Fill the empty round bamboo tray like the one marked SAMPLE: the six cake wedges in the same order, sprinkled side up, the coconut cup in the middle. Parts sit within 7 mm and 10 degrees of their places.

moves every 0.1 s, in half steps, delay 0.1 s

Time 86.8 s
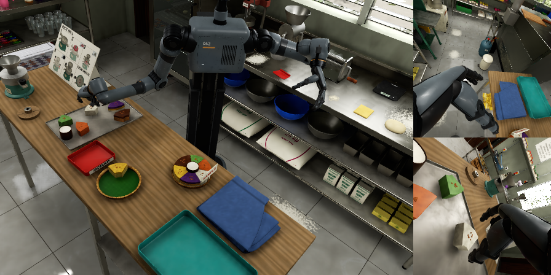C542 R365776610507591542404494529053t517499624i528593625m506544575r487540566e453750640 L621691535435564459425457551096t517513622i529394623m506393625r482393621e656698643

R498504507
hold
hold
hold
hold
R500516500
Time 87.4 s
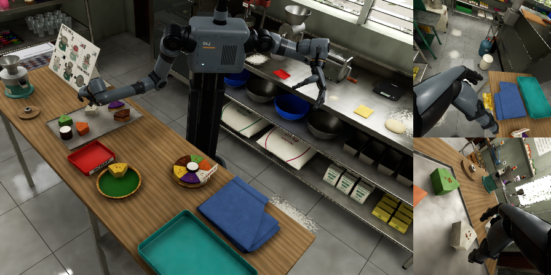C542 R365777613508591542406493533053t517499624i528593625m506544575r487540566e453750640 L621691535435564459425457551096t517513622i529394623m506393625r482393621e656698643

R501532502
R503540501
R502540499t500501500i500497500
R500532500t500503500i499495500
R500520500
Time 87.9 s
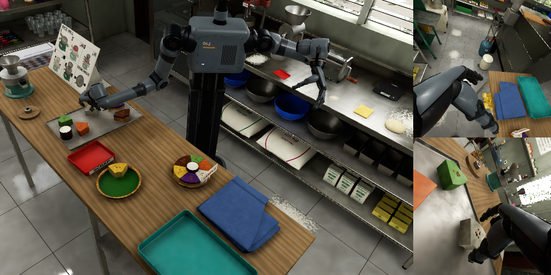C542 R365786613508591542406493533051t517500624i528591625m506544575r487540566e455750640 L621691535435564459425457551096t517513622i529394624m506393625r482393621e656698643

R500512500t500503500i499495500
Rt500503500i500495500
Ri500495500
Rt500503500i500495500
Ri500495500
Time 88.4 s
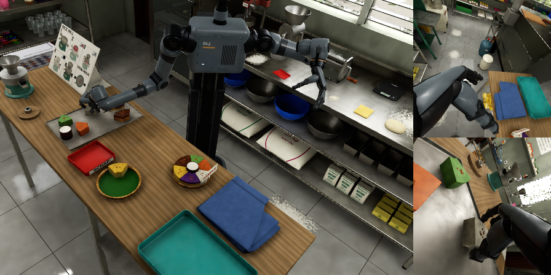C542 R365788613508591542406493533043t517504624i527583625m506544575r487540566e455750640 L621691535435564459425457551096t517513622i529394623m506393625r482393621e656698643

Rt500502500i500495500
Rt500502500i500499500
Rt500502500i500501500
Rt500502500
Rt500502500
Rt500503500
hold
Rt500499500i500498500
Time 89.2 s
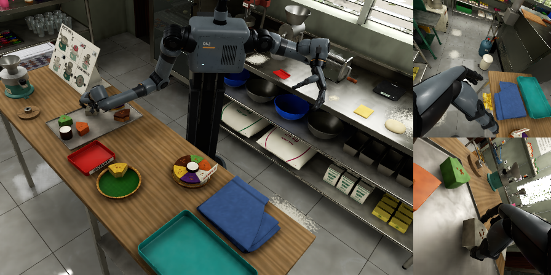C542 R365788613508591542406493533038t517508624i527581625m506544575r487540566e456750640 L621691535435564459425457551096t517513622i529394623m506393625r482393621e656698643

Rt500504500i499494500m500500499r500500499
Rt500510500i499488499m500500497r500500497
Rt501514499i499486498
Rm500500497r500500497
Rt502515498i499485497m500500497r500500497
Rm500500497r500500497
Rm500500497r500500497
R500492500m500500497r500500497
